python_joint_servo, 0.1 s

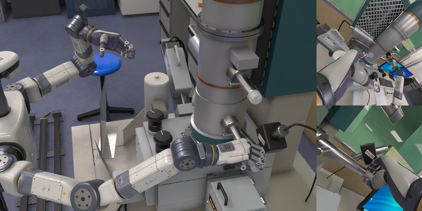R joints 94 38 -39 41 53 -46 -9, 818 -481 414, 67 -9 -74, 74 0 67, 24, tips 15 28 124, 22 67 125, 5 67 125, -12 61 122, -28 63 109. L joints 93 30 -31 108 70 -81 114, 495 33 545, 15 -96 -23, -98 -17 7, 96, tips 15 12 123, 21 -106 124, 4 -106 125, -13 -107 122, -28 -104 102. Torso joints 511. Camera 374 -1211 1204, 17 79 -58, 98 -21 0
right.servo_j([1.645, 0.657, -0.689, 0.721, 0.930, -0.801, -0.158])
right.gripper.move(0.024)
right.move_thumb(0.015, 0.028, 0.124)
right.move_index(0.022, 0.067, 0.125)
right.move_middle(0.005, 0.067, 0.125)
right.move_ring(-0.012, 0.061, 0.122)
right.move_little(-0.028, 0.063, 0.109)
left.servo_j([1.631, 0.520, -0.544, 1.888, 1.225, -1.418, 1.993])
left.gripper.move(0.096)
left.move_thumb(0.015, 0.012, 0.123)
left.move_index(0.021, -0.106, 0.124)
left.move_middle(0.004, -0.106, 0.125)
left.move_ring(-0.013, -0.107, 0.122)
left.move_little(-0.028, -0.104, 0.102)
torso.move(0.511)

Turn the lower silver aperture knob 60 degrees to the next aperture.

right.servo_j([1.650, 0.658, -0.684, 0.710, 0.938, -0.802, -0.174])
right.gripper.move(0.030)
right.move_thumb(0.015, 0.024, 0.124)
right.move_index(0.022, 0.071, 0.125)
right.move_middle(0.005, 0.071, 0.125)
right.move_ring(-0.012, 0.066, 0.122)
right.move_little(-0.028, 0.068, 0.109)
left.servo_j([1.632, 0.519, -0.545, 1.887, 1.224, -1.418, 1.994])
